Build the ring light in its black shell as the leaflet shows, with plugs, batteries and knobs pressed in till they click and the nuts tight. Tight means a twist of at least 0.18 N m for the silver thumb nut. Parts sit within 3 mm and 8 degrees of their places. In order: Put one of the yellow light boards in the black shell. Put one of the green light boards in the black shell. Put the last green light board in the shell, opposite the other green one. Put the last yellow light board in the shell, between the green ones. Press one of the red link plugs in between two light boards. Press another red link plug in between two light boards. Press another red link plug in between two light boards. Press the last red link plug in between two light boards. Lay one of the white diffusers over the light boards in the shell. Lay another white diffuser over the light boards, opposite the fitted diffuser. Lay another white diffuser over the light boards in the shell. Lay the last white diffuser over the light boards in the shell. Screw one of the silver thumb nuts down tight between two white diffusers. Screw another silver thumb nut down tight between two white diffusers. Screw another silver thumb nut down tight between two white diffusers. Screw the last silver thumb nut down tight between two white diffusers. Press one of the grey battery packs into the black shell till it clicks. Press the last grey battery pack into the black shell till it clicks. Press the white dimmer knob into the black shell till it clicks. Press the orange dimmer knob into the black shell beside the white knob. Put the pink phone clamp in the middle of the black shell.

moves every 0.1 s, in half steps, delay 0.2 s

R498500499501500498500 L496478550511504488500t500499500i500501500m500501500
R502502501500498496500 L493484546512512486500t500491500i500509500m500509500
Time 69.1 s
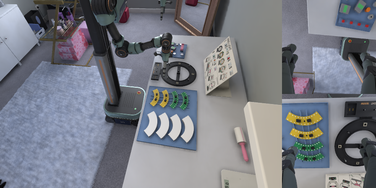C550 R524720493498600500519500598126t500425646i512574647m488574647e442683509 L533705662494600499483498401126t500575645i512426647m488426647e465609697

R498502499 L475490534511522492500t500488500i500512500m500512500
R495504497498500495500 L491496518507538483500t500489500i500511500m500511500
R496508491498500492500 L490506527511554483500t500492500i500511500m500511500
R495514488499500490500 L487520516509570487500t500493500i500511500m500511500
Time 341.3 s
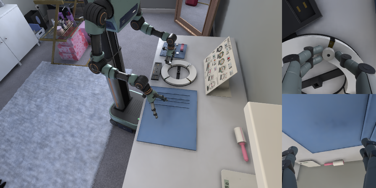C550 R511743420549583474546500589126t500425646i512574647m488574647e412683470 L543765560498600498551502586024t500521646i512480647m488479646e476684596

L498498499503388499500
L497500501503388499500m500499500
L499498502500388500500
L499498502500388500500
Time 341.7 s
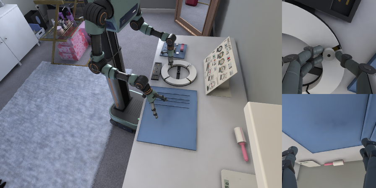C550 R511743420549583474546500589126t500425646i512574647m488574647e412683470 L542765559500600500471500596025t500522646i512479647m488480647e475684595

L497498501500390500500
L498500499500388500500
L498500499500388500500
L498498499500388500500
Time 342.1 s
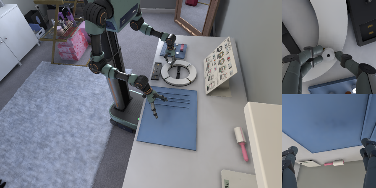C550 R511743420549583474546500589126t500425646i512574647m488574647e412683470 L542765559500600500415500552025t500522646i512479647m488480646e475684595

L497498501500390500500
L499498502500388500500
L500498500500388500500
L500500500500390500500
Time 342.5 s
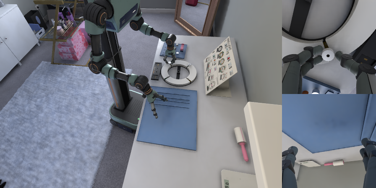C550 R511743420549583474546500589126t500425646i512574647m488574647e412683470 L542765559500600500407499462025t500522646i512479647m488479646e475684595

L500500500500390500500
L500498500500390500500
L500498500500390500500
L499498502500388500500
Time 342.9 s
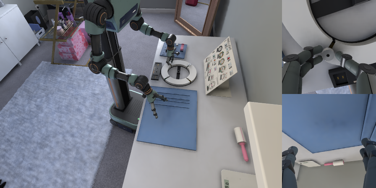C550 R511743420549583474546500589126t500425646i512574647m488574647e412683470 L542765559500600499456499410025t500522646i512479647m488479646e475684595

L499500502500390500500
L499500502502388501500
L499498502502396501500
L499498502500436500500
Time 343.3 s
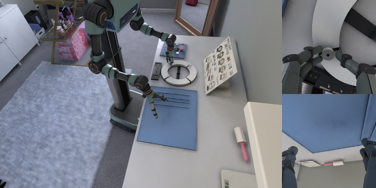C550 R511743420549583474546500589126t500425646i512574647m488574647e412683470 L543765559500600499536499407025t500522646i512479647m488479646e475684595

hold
L499498502500496500500
hold
hold
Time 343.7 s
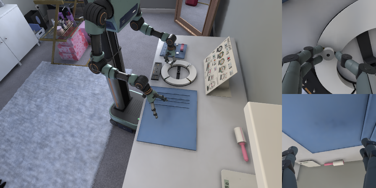C550 R511743420549583474546500589126t500425646i512574647m488574647e412683470 L543765559500600500576500435025t500522646i512479647m488479646e475684594

Lt500495500i500505500m500504501
Lt500494500m500504501
Lt500494500i500506500m500505500
L497500501t500499499i500506499m500507499
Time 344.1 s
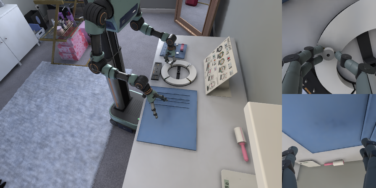C550 R511743420549583474546500589126t500425646i512574647m488574647e412683470 L543765559500600500576500435020t500519646i512482647m488482647e475684594

Lt500494497i500504498m500505498
Lt500489495i500507497m500508497
L498498499500504500500t500484494i500509496m500509496
L498498499500522500500
L497498501498546499500
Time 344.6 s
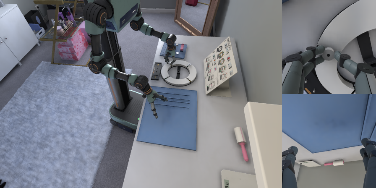C550 R511743420549583474546500589126t500425646i512574647m488574647e412683470 L543765559500600500576500435017t500518646i512484646m488484647e475684594

L497498501498578499500t500487495m500509497
L497498501500602500500i500510497
L497498501500614500500
L497498501500614500500
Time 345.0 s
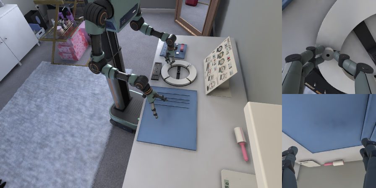C550 R511743420549583474546500589126t500425646i512574647m488574647e412683470 L543765559500600499550500413015t500517645i512484646m488484646e475684594

L497498501498618499500
L497498501498618499500
L499498502498616499500
L499498502500616500500
